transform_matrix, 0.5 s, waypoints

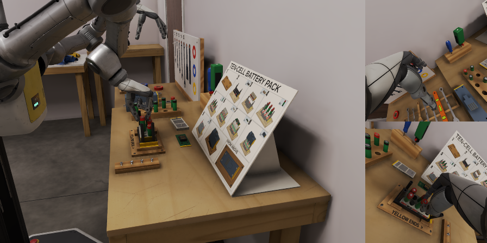R 470 -76 97, 2 -2 -100, 100 0 2, 5, tips 16 35 134, 17 65 135, 7 48 68, -11 47 60. L 560 368 325, 0 0 -100, -100 0 0, 104, tips 9 10 133, 25 -112 135, 6 -113 135, -11 -113 131. Base. Camera 419 -1038 448, 18 91 -36, 98 -21 -2
right matrix: -0.001 1.000 0.016 0.470 1.000 0.001 -0.018 -0.076 -0.018 0.016 -1.000 0.097; gripper: 0.005; thumb: 0.016 0.035 0.134; index: 0.017 0.065 0.135; middle: 0.007 0.048 0.068; ring: -0.011 0.047 0.060
left matrix: 0.001 -1.000 -0.003 0.560 -1.000 -0.001 -0.002 0.368 0.002 0.003 -1.000 0.325; gripper: 0.104; thumb: 0.009 0.010 0.133; index: 0.025 -0.112 0.135; middle: 0.006 -0.113 0.135; ring: -0.011 -0.113 0.131
base: 0.000 0.000 0.000

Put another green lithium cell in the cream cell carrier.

right matrix: -0.001 1.000 0.005 0.470 1.000 0.001 -0.006 -0.076 -0.006 0.005 -1.000 0.097; gripper: 0.010; thumb: 0.016 0.031 0.134; index: 0.018 0.069 0.136
left matrix: 0.001 -1.000 -0.002 0.560 -1.000 -0.001 -0.002 0.368 0.002 0.002 -1.000 0.326
